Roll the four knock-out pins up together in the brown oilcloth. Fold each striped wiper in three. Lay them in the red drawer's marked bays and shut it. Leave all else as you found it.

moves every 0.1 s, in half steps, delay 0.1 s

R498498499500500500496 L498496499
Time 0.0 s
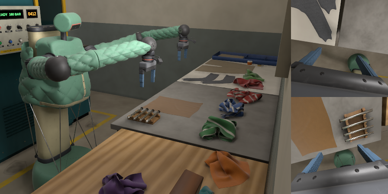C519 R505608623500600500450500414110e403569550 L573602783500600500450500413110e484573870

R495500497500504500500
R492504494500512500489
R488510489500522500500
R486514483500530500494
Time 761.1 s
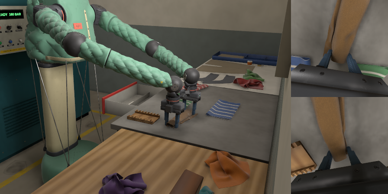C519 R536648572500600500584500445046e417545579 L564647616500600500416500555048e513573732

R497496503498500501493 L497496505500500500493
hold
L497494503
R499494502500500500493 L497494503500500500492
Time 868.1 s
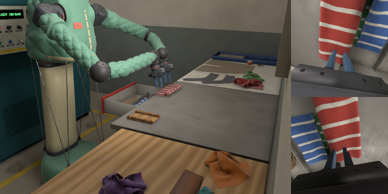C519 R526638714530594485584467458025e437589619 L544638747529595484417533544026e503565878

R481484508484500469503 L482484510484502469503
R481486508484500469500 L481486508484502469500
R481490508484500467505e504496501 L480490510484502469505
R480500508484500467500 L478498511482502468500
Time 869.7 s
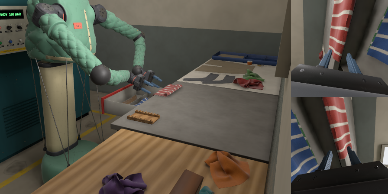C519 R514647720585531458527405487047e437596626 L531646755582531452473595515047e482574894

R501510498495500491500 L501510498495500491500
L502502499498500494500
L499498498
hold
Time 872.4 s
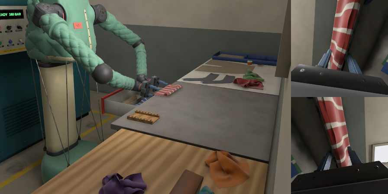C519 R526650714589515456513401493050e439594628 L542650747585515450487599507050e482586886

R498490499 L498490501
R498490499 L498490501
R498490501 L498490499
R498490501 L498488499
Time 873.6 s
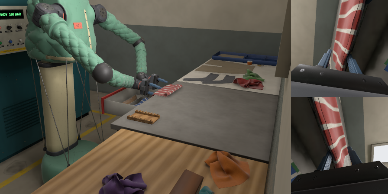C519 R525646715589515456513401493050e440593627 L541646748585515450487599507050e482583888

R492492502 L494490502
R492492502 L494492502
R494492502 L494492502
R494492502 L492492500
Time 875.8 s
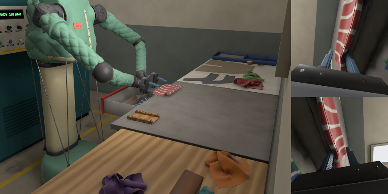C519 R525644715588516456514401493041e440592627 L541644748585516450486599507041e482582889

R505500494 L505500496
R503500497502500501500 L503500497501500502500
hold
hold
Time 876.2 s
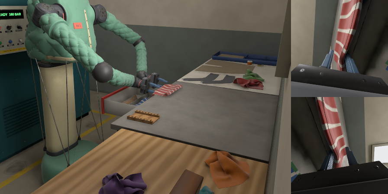C519 R526644714588518456516402492038e440592626 L542644747585517450485598508038e483582888

R498496499500500500497 L498496499
hold
hold
hold
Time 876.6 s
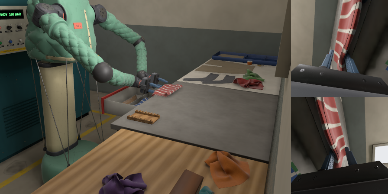C519 R526644714588518456516402492035e440592626 L542644747585518450485598508038e483582888

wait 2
R498500501500500500492 L498498499501500502489
R498502501501500502483 L498502499501500502481e508498493
R496502501 L496502499502500501500e508498493
R496502499501500502491 L498502501502500501491
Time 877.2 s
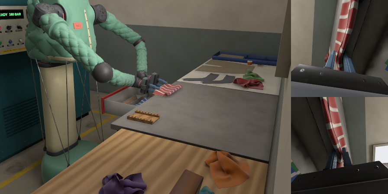C519 R526645714588519456517402492018e440592626 L542645747585519450484598509019e484581888

R496504499501500502500 L496502501
R498504499501500502495 L496502501501500502494
R498502499501500502500 L496504499501500502494
R498502499502500501500 L498504499501500502495
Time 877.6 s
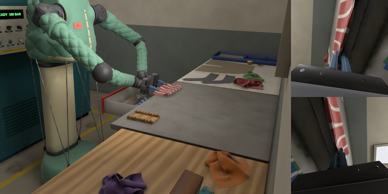C519 R526646714588520456518402491003e439592626 L542646747584520450483598510011e484581888

R498500501502500501500 L498500499502500501495
hold
L498496501500500500500
R496498499
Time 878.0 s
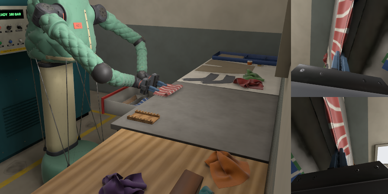C519 R526647714587521456519402490003e439593626 L542647747584521451481598511004e484581888

hold
hold
hold
R498492499501500504500 L498492499501500504500
R496486501502500508500 L496486499504500507500
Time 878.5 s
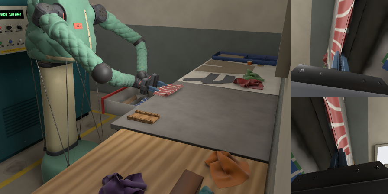C519 R526647714587521456519402490003e439593626 L542647747584522450481598510004e484581888

R494480502505500511500 L496478501505500511500
R492476502507500515500e504488493 L494476502506500513500
R494474500509502514500e506486492 L494472500507498515500
R494472500509502514500 L494474500507498517500
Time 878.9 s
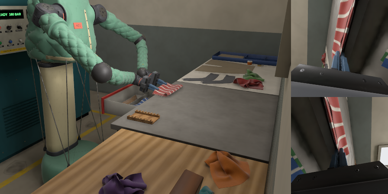C519 R525643715585531457527405487003e439590624 L541643747582530451473595514004e486576889

R492472500507500517500 L494472502507500517500
R492468502508500519500 L494468502508502519500
R492468502510500518500 L492466500510500518500
R494466502510500518500 L494464502510500518500
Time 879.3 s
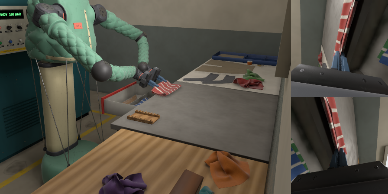C519 R524638715580543459538410481003e439588621 L540638748577543454461590519004e488569891

R494464500510500518500 L494466500508500519500
R494464502510500518500 L494464502510500518500
R492464502508500519500e507484496 L492464500510500518500
R492464502508500519500e507484496 L492464500510500518500
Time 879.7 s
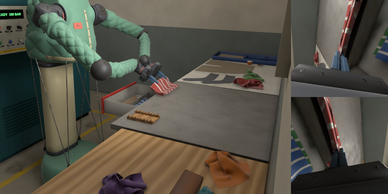C519 R523631716574556463550417475003e439586619 L539631748571555457450583525004e491563892

R492464500510500518500e505486496 L492464502510500518500
R490466501510502518500 L492464502509500516500
R488464502509500516500 L490464501507500517500
R488466502507500517500 L486466502507500517500
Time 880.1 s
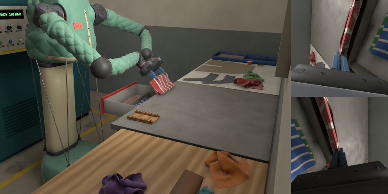C519 R522625716567566466559425470003e439583618 L539625749565565461442576529004e493558892

R483470499507500517500 L483470499510500518500
R478476496509500516500 L478476496510500518500
R474492489509500514500 L474490489507500515500
R473508485505500511500 L472506484505500509500
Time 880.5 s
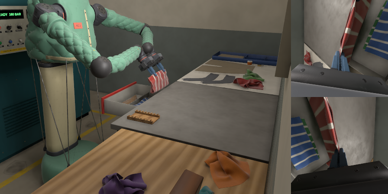C519 R519619716559575470567434466003e439582616 L536619749556575465433566534004e495555891

R474518483 L473520481504500505500
R476524482501500504500 L476526484503500503500
R483530484 L481530487
R485534486e484510490 L485532486501500502500
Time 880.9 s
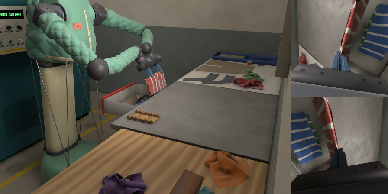C519 R514623713555579472570438465003e435585613 L531623745552579467430562535004e497560888

R487536485 L489534485
R487534485 L489536485
R490534486 L488536487
R490534488 L488534489
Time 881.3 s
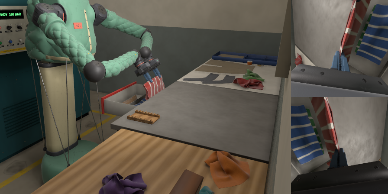C519 R512631710554579472571439465003e431587610 L529631742551579467429561535004e497566884

R491534490 L491532490e504520486
R492530494 L494530494
R494528495 L494528495
R495528497 L495528497
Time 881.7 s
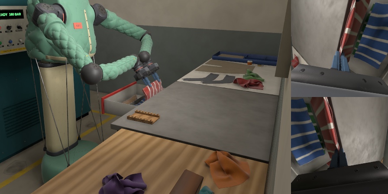C519 R510639708554579472571439465003e427591609 L527639740552579467429561535004e497571882

R495522497 L495520497
R496514499 L496512499
L496504499
hold
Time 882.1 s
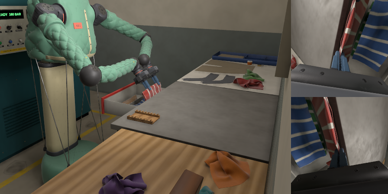C519 R510643708555579472571439465003e426592610 L526643740551579467429561535004e496573881

hold
hold
hold
hold
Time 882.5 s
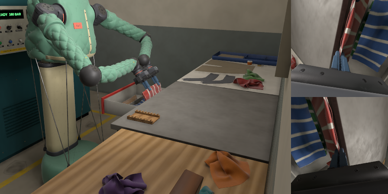C519 R510643708554579472571439465003e426592610 L526643740551579467429561535004e496573881

R494500502 L496500501
R490502503 L492502502
R487506504 L487504504
R487508504e501502504 L485506505
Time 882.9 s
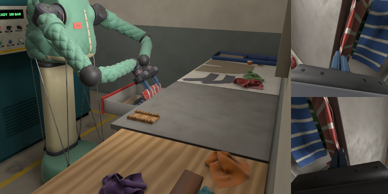C519 R509644708554579472571439465003e425593610 L526644741551579467429561535004e496573881

R485510507e501504504 L485510507
R487510506e500506506 L485512507
R487514504e498510507 L487514504
R489514504 L489514504
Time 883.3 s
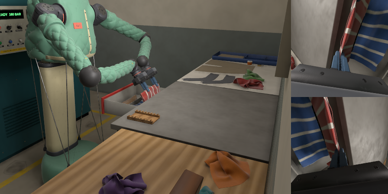C519 R507647709554579472571439465003e425594610 L524646742552579467429561535004e495573882

R489516504 L489516504499500498500
R487516504499500498500 L487516506
R485516507 L483516507499500496500
R483514507499500496500 L483516507499500496500
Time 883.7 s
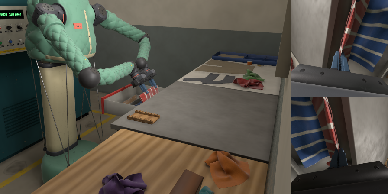C519 R505650710555579472570438465003e424596611 L522650743552579467429562535004e494575883

R481514508499500496500 L481516508499500496500
R480516508498500494500 L481516508499500496500
R478518509498500494500 L478516509496500495500
R478518509496500495500 L478516509496500495500
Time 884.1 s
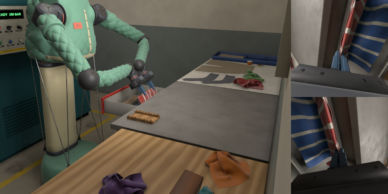C519 R501655712557577471568436465003e422600613 L518654745554577466431564534004e491577884

R478518509496500495500 L476518510498500494500
R478520509 L478518509498500494500
R478520509499500496500e499512509 L478520509498500494500
R478518509498500494500e499510511 L478518511498500494500
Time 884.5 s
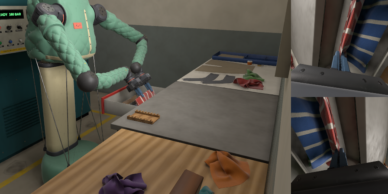C519 R497659714560574469566433467003e421603614 L513659747557574464434567533004e488579886

R476516511498500494500 L476516511498500494500
R478514509498500494500 L478512509496500495500
R478514509496500495500 L478514509
R478514509 L478514509499500496500
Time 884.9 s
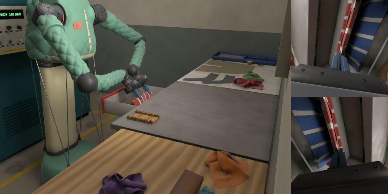C519 R493663716563571468563430468003e419605616 L509663749560571463436570532004e485581887

R478512511499500496500 L478512509498500494500
R478512509498500494500 L478514509498500494500
R478512509498500494500 L480514508496500495500
R481514508499500496500 L481514508
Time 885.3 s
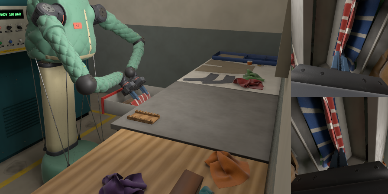C519 R489666718565569467562428469003e418608617 L506665751562569462438572531004e483582888

R485514507 L485512507499500496500e499504498
R489514504498500499500e505504509 L489512504
R492512502 L492512502
R494512502 L492512502
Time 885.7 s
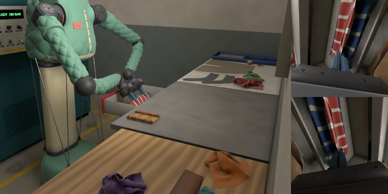C519 R486669720566567466560426470003e418610619 L503669752563567461440574530004e482584888

R494508502 L494508502
R494506502 L494506500
hold
hold
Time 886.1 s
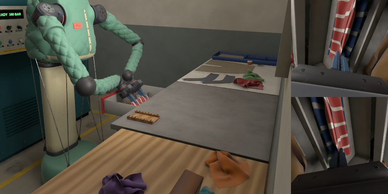C519 R485672720566567466560426470003e417611620 L502671752563567461440574530004e481585888

R499496498
hold
hold
hold
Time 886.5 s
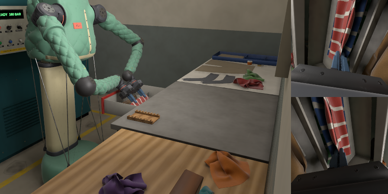C519 R486672720566567466560426470003e417611620 L502671752563567461440574530004e481585888

R498498501502500499510 L498496501500500500503
R498498501502500499504
R498498499500500500507 L498498501500500500506
L498498499
hold
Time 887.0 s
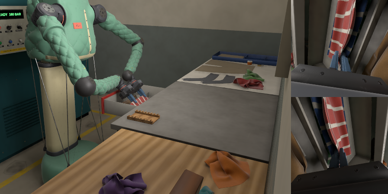C519 R485672720566568466560426470004e417611619 L502671753563567461440574530009e481584888

hold
R496496501500500500504 L498496501500500500506
R494494502 L496494501
R490490503 L491490505
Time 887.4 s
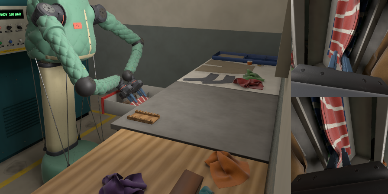C519 R485671720566568466560426470014e417611620 L502671753563567461440574530015e481584888

R485486505 L483486507
R480482508 L478482511
R476480511 L478480511
R478476511500500500503 L483476512501500502503
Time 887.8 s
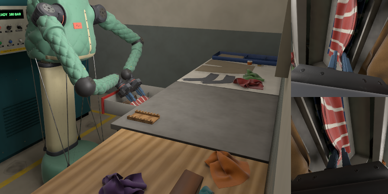C519 R482669722566568466560426470014e416611620 L499669754563567461440574530015e481583890

R483470505503500503500e505492496 L486470510504500505500
R491460499505500511505 L493460504505500511500
R500450492510500518500 L504450501509500516500
R505444488511500522500 L510442499511500522503
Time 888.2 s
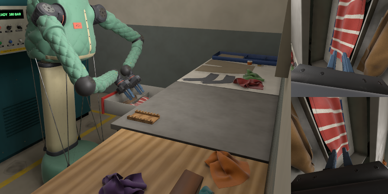C519 R480661722561573469565432467019e417609618 L497661756558573464434568533018e483576892

R506442486511500522500 L510442499511500524500
R504442486511500524504e511474480 L511440501511500524500
R505442488511500524500 L511440501511500522500
R503448491510500520500 L508448500510500520503
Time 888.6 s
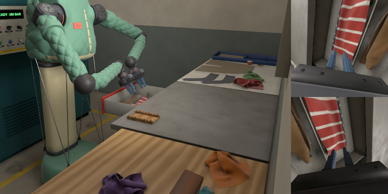C519 R482649719548585476576447462023e418604613 L500649756545584470424554537021e488567892

R501462491507500515500 L506462498509500514500
R498476494 L504478499505500509500
R499488498501500504500 L500488500
R498496501
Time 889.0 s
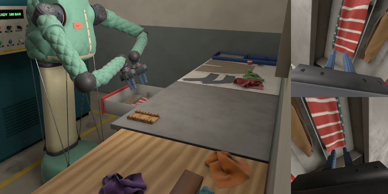C519 R482644718542588479579453460023e418602612 L501644756538588474421546539024e490565892

hold
hold
R497492484502500499503 L495498497498500492500
R497484470502502501506 L492498494495500485503
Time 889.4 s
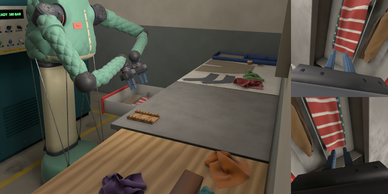C519 R482644718541589479579454460023e418602611 L501644756540588473421548539024e490565892

R494474454 L488498489490498476500
R493470444501502504504 L485496486489498470505
R495468437 L485496486488498468500
R496468439501500504503e475464451 L488494487488496468500
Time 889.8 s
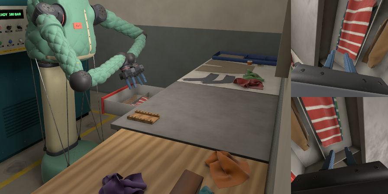C519 R481638707539590480580456459033e412598602 L499644754556576468432564534029e487571892

R496468439502500506500e475462451 L486496488486496467500
R495466437504502505504 L484494488486498467503
R495468437503502503500 L484494490488498468500e484538490
R493470437501502504504 L481494491488498468500e484538490
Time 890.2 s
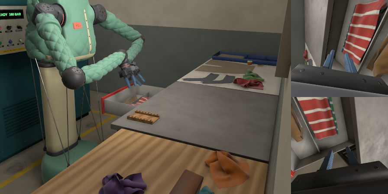C519 R481632694536591481581460457040e405590592 L497643751572558462448581526032e482579890

R493470437501502504500 L460496498490498476500
R495472435503502503504 L438500502491498484500
R496472432503502503500 L429502507494500487500
R493474431502502506504 L425504508494500487503
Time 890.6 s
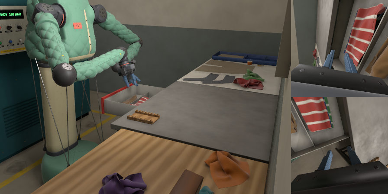C519 R480627682533593482581462456048e399586585 L488643752579547460458589520032e478585890

R494474433502502506500 L426504510494500487500
R495476435502500506503 L426504510494500487500e470534497
R496474434503500503500 L428504512495500489500e472530496
R495476435503502503503 L429504515495500491500e471526501
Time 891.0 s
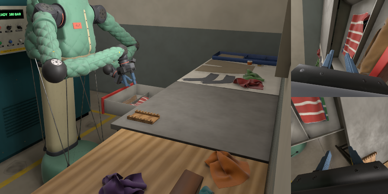C519 R479622667529594484583466455055e388577575 L471645754583537458467593516035e470593890

R494478441501502504500 L431504519e470520505
R494480445501502504503 L432504523e473514506
R496480447501502504500 L432504525e473510508
R496480447503502503503 L435506526e473510508
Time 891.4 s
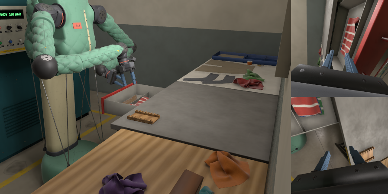C519 R478619656527595485583469453061e382573571 L459646758584535457469594515035e465596892

R495480451503500503500 L441510525502500501500e475510506
R495480449 L443516524504500505500e476508505
R495482458501500502500 L452526521505500511500e485504505
R496484459501502504504 L460536519507500515500
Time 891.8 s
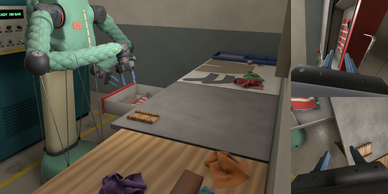C519 R478615645525596486583472452064e373567566 L446649764582539458465592517035e458598894

R497484463 L465542517510500518500
R496484466 L471542515510500520500
R496486472501500502500 L484540509512500526500
R496488480 L494540502513500529500
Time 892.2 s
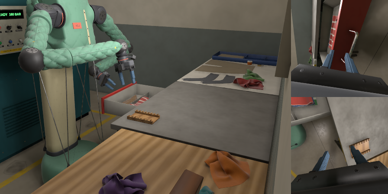C519 R477612638523596487583473452068e369564564 L441658767576553462452585524035e457598895

R497490484 L501540496514500533500
R498492486 L503538495514500531500
R498494488 L503528495512500526500
L501516498508500519500
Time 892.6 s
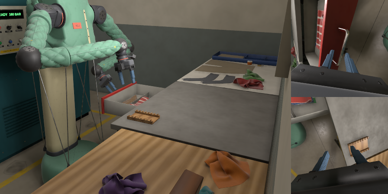C519 R477611635522597487584474452068e367562564 L441666766564570467437572530035e459597894

R498496499 L499506498
R496496501501500502500
hold
hold
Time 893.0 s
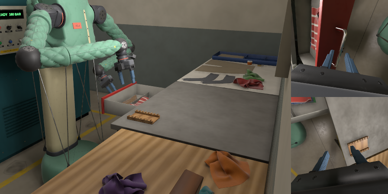C519 R477611635521597487584475451068e367562564 L442667766559574469433567532035e461597893

hold
hold
L498500501
R498498501 L501500502502500499500
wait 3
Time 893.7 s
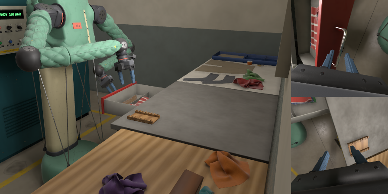C519 R477611635521597487584475451068e367562564 L442668766559574469433567532035e461597893

L503506497e512502492
L508514493
L514518491
L515520493
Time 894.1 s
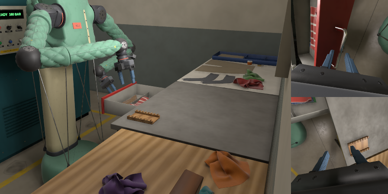C519 R477611635521597487584475451068e367562564 L443670765559574469433567533035e462598892

L513518494
L510516493
L507510496
hold
